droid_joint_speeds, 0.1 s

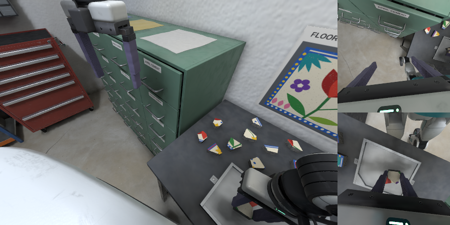R joints 78 45 -87 140 -100 92 -76, 275 -147 60, 0 0 -100, 17 98 0, 45. L joints -16 131 36 107 131 -91 36, 374 303 312, 0 0 -100, 0 -100 0, 128. Torso joints 330. Base. Camera 143 33 500, 63 29 -72, 41 -91 0

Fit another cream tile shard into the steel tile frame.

[-0.04, 0.00, -0.04, -0.01, -0.07, -0.02, 0.00, 0.73, 0.00, 0.00, 0.00, 0.00, 0.00, 0.00, 0.00, 0.00, 0.000, 0.000, 0.000, 0.00]
